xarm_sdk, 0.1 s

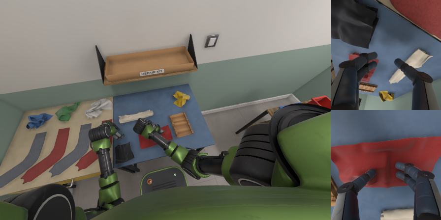R 412 -14 809, 0 1 -100, -8 100 1, 43, tips 0 -31 145, 12 29 147, -12 30 146. L 462 218 893, 9 -24 -97, 94 34 0, 38, tips 0 28 146, 12 -27 147, -12 -27 147. Base. Camera 99 -15 1669, 51 -12 -85, -23 -97 0
right.set_servo_cartesian([411.6, -13.9, 809.2, 179.5, 0.2, -175.3])
right.set_gripper_position(291)
right.move_thumb(0.0, -30.6, 145.1)
right.move_index(11.5, 29.4, 146.7)
right.move_middle(-11.5, 30.0, 146.4)
left.set_servo_cartesian([462.3, 218.2, 892.7, 179.9, 15.0, 109.9])
left.set_gripper_position(255)
left.move_thumb(0.0, 28.1, 145.8)
left.move_index(11.5, -26.8, 146.8)
left.move_middle(-11.5, -26.9, 146.8)
base.move(0.0, 0.0, 0.0)

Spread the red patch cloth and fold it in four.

right.set_servo_cartesian([412.5, -13.5, 805.2, 179.5, 0.2, -175.3])
right.set_gripper_position(292)
right.move_thumb(0.0, -30.9, 145.2)
right.move_index(11.5, 29.8, 146.8)
right.move_middle(-11.5, 29.4, 146.6)
left.set_servo_cartesian([462.3, 218.3, 892.7, 179.9, 15.0, 109.9])
left.set_gripper_position(257)
left.move_thumb(0.0, 28.4, 145.9)
left.move_index(11.5, -27.2, 146.9)
left.move_middle(-11.5, -27.5, 146.7)
